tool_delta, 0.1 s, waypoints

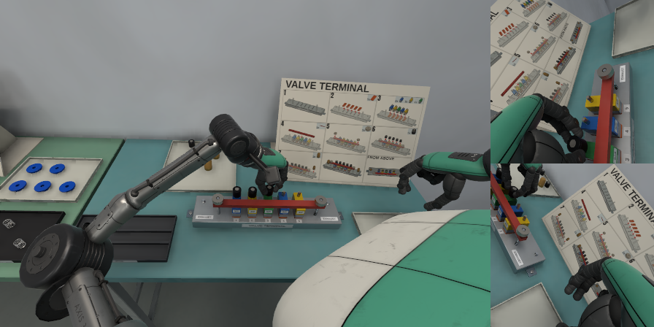R 383 375 318, 0 100 0, -51 0 86, 37, tips 15 21 124, 23 73 125, 6 72 125, -10 40 66, -21 39 60. L 78 439 385, 1 100 0, -81 1 -58, 13, tips 15 -33 124, 24 -60 125, 6 -62 125, -10 -43 56, -22 -42 51. Base. Camera 535, 3 68 73, 100 -4 0

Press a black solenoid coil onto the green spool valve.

R500500500501500500501t500500500m500500500r500500500l500499499 L500500522498499499487t502475490i497514494m500514493r500500500l500500500 B500500500
